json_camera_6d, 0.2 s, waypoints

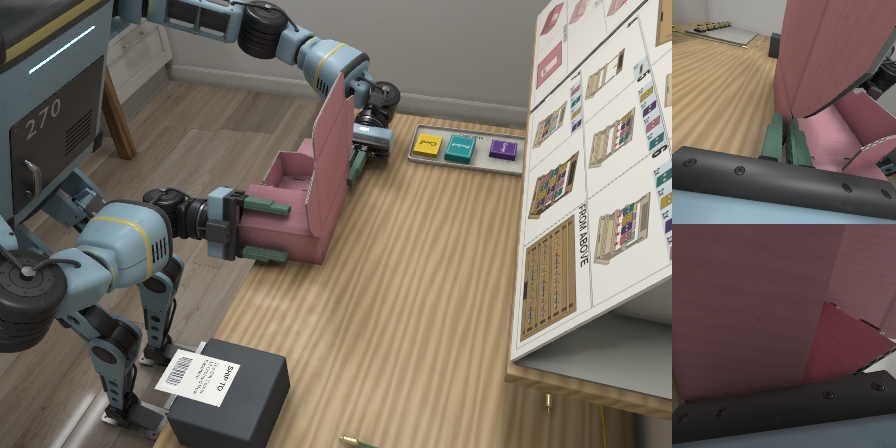R -90 15 895, 97 16 -18, 9 -92 -38, 74. L 21 -89 1033, -35 78 -51, -93 -23 29, 6. Base. Camera 682, -3 -73 -69
{"right": {"position": [-0.090, 0.015, 0.895], "rotation": [0.226, -0.351, 0.909, 0.086, -0.922, -0.378], "gripper": 0.074}, "left": {"position": [0.021, -0.089, 1.033], "rotation": [-0.110, -0.581, -0.806, -0.928, -0.230, 0.292], "gripper": 0.006}, "base": [0.000, 0.000, 0.000]}

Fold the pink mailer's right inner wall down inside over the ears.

{"right": {"position": [-0.087, 0.014, 0.902], "rotation": [0.199, -0.190, 0.961, 0.140, -0.965, -0.220], "gripper": 0.063}, "left": {"position": [0.016, -0.086, 1.030], "rotation": [-0.112, -0.584, -0.804, -0.919, -0.247, 0.307], "gripper": 0.000}, "base": [0.000, 0.000, 0.000]}
